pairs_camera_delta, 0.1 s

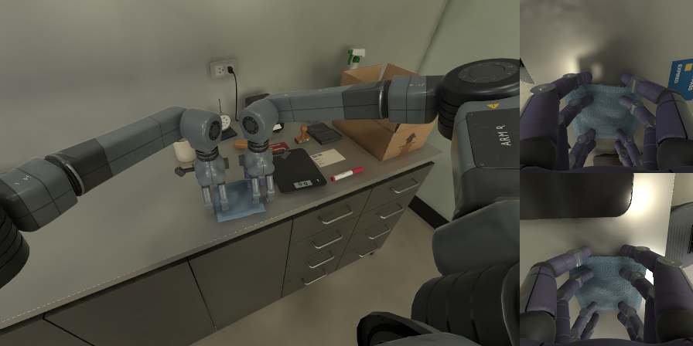R -6 58 791, -1 74 67, 26 65 -71, 46, tips 22 -33 176, 22 32 176, -22 32 176, -22 -33 176. L -139 83 763, 0 74 68, -26 -65 71, 46, tips 22 33 176, 22 -32 176, -22 -32 175, -22 32 175. Camera 595, 0 -74 -67

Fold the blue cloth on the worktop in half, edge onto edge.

R: position x=+1 y=+2 z=+1 rotation rx=-0.1 ry=+0.1 rz=-0.2 grip=-1 thumb thumb_x=+0 thumb_y=+1 thumb_z=+0 index index_x=+0 index_y=-1 index_z=+0 middle middle_x=+0 middle_y=+1 middle_z=+0 ring ring_x=+0 ring_y=+0 ring_z=+0 | L: position x=-1 y=+2 z=+1 rotation rx=-0.1 ry=-0.1 rz=+0.1 grip=-1 thumb thumb_x=+0 thumb_y=+0 thumb_z=-1 index index_x=+0 index_y=+1 index_z=+0 middle middle_x=+0 middle_y=-1 middle_z=+0 ring ring_x=+0 ring_y=+0 ring_z=+0
